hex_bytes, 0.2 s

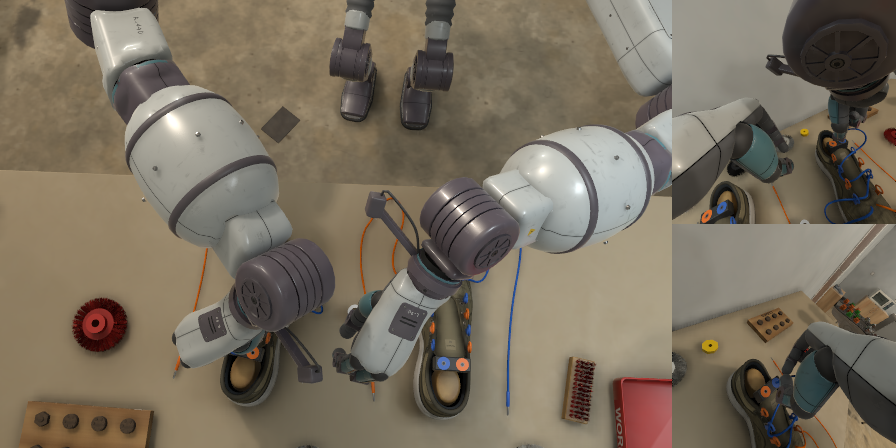R -163 869 67, 3 100 2, -96 3 -27, 0, tips 24 47 132, 28 69 134, 9 54 86. L 3 818 64, -39 92 -3, 24 14 96, 3, tips 22 -41 153, 24 -75 155, 9 -55 93. Base. Camera 1023, -1 96 27, 100 1 0

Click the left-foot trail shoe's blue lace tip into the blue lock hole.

800800800800800800E798047D57FF7FF82C7FF80080F816800800800800800800F8B800800800800800800800800800800800800
